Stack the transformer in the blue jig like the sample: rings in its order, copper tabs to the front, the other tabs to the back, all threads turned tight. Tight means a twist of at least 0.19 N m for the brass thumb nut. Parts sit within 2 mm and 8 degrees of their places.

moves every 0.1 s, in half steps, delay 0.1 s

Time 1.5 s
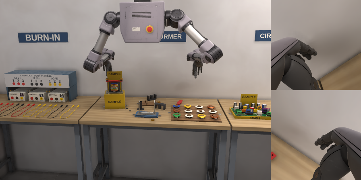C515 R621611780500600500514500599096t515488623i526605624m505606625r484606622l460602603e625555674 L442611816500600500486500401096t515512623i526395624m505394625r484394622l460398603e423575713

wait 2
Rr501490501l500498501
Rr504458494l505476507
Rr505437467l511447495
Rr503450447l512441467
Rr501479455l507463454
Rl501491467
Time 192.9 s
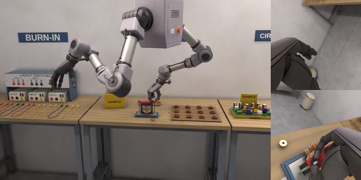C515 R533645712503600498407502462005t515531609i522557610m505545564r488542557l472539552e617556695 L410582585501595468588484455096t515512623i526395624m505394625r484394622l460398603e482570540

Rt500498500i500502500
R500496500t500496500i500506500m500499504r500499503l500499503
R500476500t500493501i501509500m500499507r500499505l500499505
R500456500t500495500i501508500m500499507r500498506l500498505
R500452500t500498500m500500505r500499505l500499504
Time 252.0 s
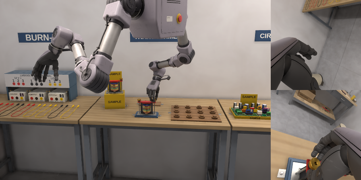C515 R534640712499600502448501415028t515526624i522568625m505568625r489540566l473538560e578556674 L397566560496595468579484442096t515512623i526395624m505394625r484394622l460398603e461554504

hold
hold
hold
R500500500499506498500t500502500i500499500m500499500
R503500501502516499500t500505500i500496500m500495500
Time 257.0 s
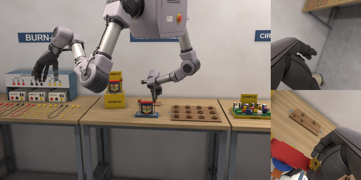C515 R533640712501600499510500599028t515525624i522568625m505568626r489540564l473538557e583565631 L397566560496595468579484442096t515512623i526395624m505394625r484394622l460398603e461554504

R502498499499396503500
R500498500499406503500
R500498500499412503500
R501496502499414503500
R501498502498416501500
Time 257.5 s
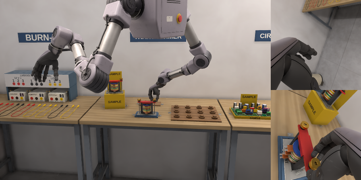C515 R534640712501600500431501573028t515525624i522568625m505568626r489540566l473538559e601556642 L397566560496595468579484442096t515512623i526395624m505394625r484394622l460398603e461554504

R500500500498414501500
R500498500498414501500
R498496501498410501500
R498498501497400502500
R498498501496388501500
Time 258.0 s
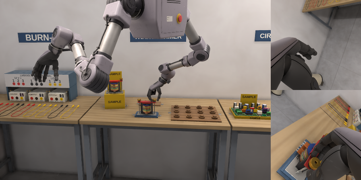C515 R534640712501600501400501491028t515525624i522568625m505568626r489540566l473538559e602549663 L397566560496595468579484442096t515512623i526395624m505394625r484394622l460398603e461554504

R499496503497386499500
R498498501497386499500
R500498500497386499500
R498498501497398499500
R498498501498442497500
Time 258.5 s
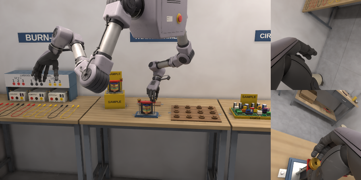C515 R534640712500600501459501409028t515525624i522568625m505569626r489540566l473538559e578556674 L397566560496595468579484442096t515512623i526395624m505394625r484394622l460398603e461554504

R500498500498482497500
hold
hold
R497500499500506500500t500502500i500499500m500497500
R499500498500516500500t500504500i500495500m500495500
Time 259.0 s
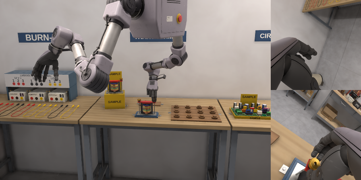C515 R534640712500600500484500401028t515525624i522568625m505569626r489540566l473538559e569558674 L397566560496595468579484442096t515512623i526395624m505394625r484394622l460398603e461554504

R502500499500536500500t500504500i499492500m500495500
R502500499500558500500t500504500i500496500m500494500
R500500500502584499500t500499500i500496500m500495500
R500500500501602502500t501503499i500499500m500498499
R500500500501612502500t501511497i500495498m500497497r500500498l500500498
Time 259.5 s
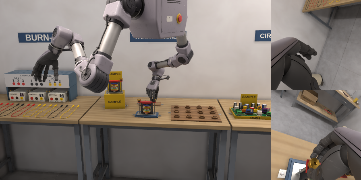C515 R534640712501600500443501418020t514528624i522563625m505562626r489540566l473538559e582555673 L397566560496595468579484442096t515512623i526395624m505394625r484394622l460398603e461554504

R500500500501616502500t502518495i499493497m500495496r500500497
R500498500502608503500i499492497m500492496r500500497l500500497
R498498501502600503500r500500497
R498498501501594502500m500491497r500500497l500500498
R498498501501590502500r500500497l500500498
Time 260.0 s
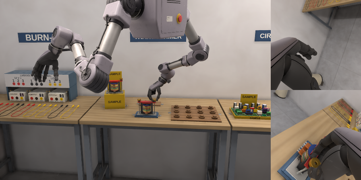C515 R534640712501600499400501504016t514531624i522562625m505563625r489540562l473538556e603549661 L397566560496595468579484442096t515512623i526395624m505394625r484394622l460398603e461554504

R497498502503586501500r500500497l500500498
R498498501504584499500
R498498501504584499500r500501497l500501498
R498498501503588501500
R499498503502596499500
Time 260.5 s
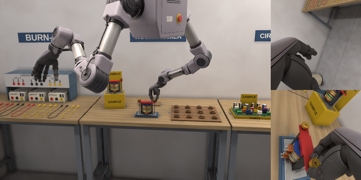C515 R534640712501600499435501576016t515531624i522562625m505563625r488541558l473538554e599557640 L397566560496595468579484442096t515512623i526395624m505394625r484394622l460398603e461554504

R499498503502608499500r500501499l500501499
R499500503502612499500
R502498503502614499500
R502498503502616499500r500501500l500501499
R501500502501614497500
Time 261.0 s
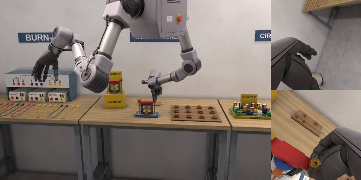C515 R533640712499600500529501596016t515531624i522562625m505562625r488542556l472539552e580566631 L397566560496595468579484442096t515512623i526395624m505394625r484394622l460398603e461554504

R501498502499612498500
R503498501499614498500
R503498501498612497500
R502498499496614498500
R502498499497616499500
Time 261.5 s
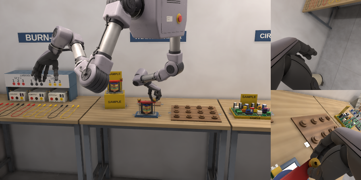C515 R534640713499600501598500520016t515530624i522561625m505562625r488543556l472540551e557569645 L397566560496595468579484442096t515512623i526395624m505394625r484394622l460398603e461554504

R502498499499604498500
R502498499499562498500
hold
hold
hold
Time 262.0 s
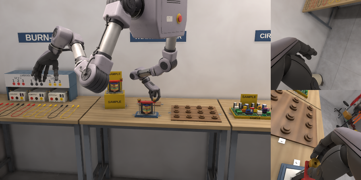C515 R534640713501600500587500451016t515530624i522561625m505562625r488543556l472540551e551565660 L397566560496595468579484442096t515512623i526395624m505394625r484394622l460398603e461554504

R499498498500494500500t501511497i500495499m500494498
R499498498500484500500t500503499i500499499m500498499
R499498498500464500500t500499500i500500499m500501500
R500500500500440500500i500501500
R500500500500414500500t499500500m500501500
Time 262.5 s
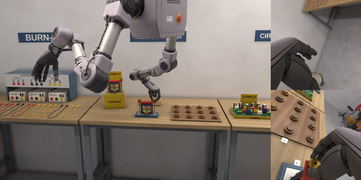C515 R534640713501600500593499463019t515529624i522563625m505563625r488543556l472540551e551566657 L397566560496595468579484442096t515512623i526395624m505394625r484394622l460398603e461554504

R499500498500394500500t499500500i500501500m500501500
R499500498500386500500t500497500i500503500m500503500
R497500499501382502500m500503500
R499500498501384502500i500502500
R499500498503384501500i500501500m500502500r500499504l500499503
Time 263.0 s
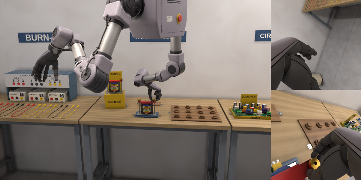C515 R534640713500600499584500554025t515526624i522566625m505566626r488543556l472540551e563569639 L397566560496595468579484442096t515512623i526395624m505394625r484394622l460398603e461554504

R498498501503384501500i500501500r500499505l501498505
R500498500501382502500r500499505l501498506
R501496497501382502500i500501500r500499505
R501496497501382502500r500499504l500500503
R499496498501396502500r500499504l500500502
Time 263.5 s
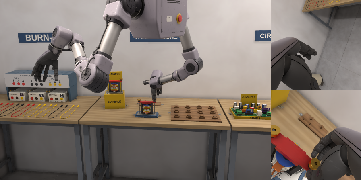C515 R533640712501600499504501600027t515525624i522567625m505568626r488542561l473538557e587563632 L397566560496595468579484442096t515512623i526395624m505394625r484394622l460398603e461554504

R500496500502406503500
R500498500501412502500
R500496500501414502500
R500496500501412502500
R500498500500410500500
